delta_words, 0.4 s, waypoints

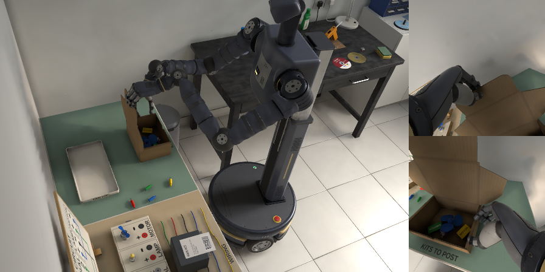R -184 1273 1376, 25 82 -52, -92 4 -38, 45, tips 15 17 125, 21 76 126, 4 77 125, -12 77 122, -28 79 109. L -217 1082 1237, -53 84 -8, 78 53 34, 0, tips 15 -38 124, 21 -53 126, 4 -53 125, -13 -53 122, -28 -57 109. Base. Camera 1366, 6 71 70, 100 -8 0

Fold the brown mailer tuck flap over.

R right 1 down 7 near 1 tipaway 0 open 2t499499500i499503500m500500500r500500500l500500500 L left 3 near 2 tipaway 0t502479491i499512495m501504498r500502499l501503499 B500500500
